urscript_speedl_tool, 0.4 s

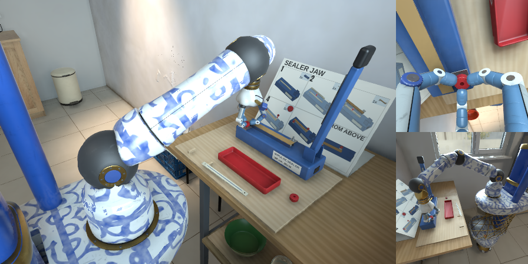R 176 508 850, 0 100 0, -99 0 17, 19, tips 0 -17 132, 15 8 132, -15 9 132. Base. Camera 1355, 0 54 84, 100 1 0

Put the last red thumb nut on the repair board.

speedl(in_tool([0.000, 0.000, -0.018, 0.00, 0.00, -1.13]), a=5)
rq_move(247)
set_thumb([0.000, 0.000, 0.000])
set_index([0.000, 0.000, 0.000])
set_middle([0.000, 0.000, 0.000])
set_base([0.000, 0.000, 0.000])
